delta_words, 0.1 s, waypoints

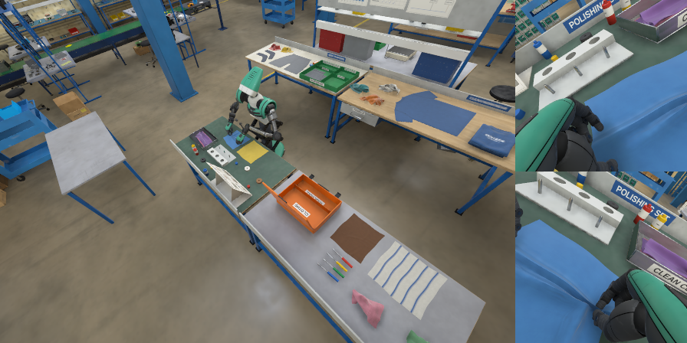R -501 1643 1910, 12 98 -14, -75 0 -66, 0, tips 16 46 121, 16 61 124, 6 45 63, -10 43 56, -22 42 51. L -387 1634 1751, -9 98 15, 79 -2 61, 28, tips 15 -17 124, 15 -77 125, 6 -44 74, -9 -40 66, -22 -39 60. Base. Camera 1656, -9 78 62, 99 12 0

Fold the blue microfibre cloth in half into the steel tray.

R down 4 away 1 tipaway 0t500511495i502489497m500500501r500499500l501499501 L down 4 tipaway 0 close 1t500499500i500500500m500500500r500500500l500501500 B500501500
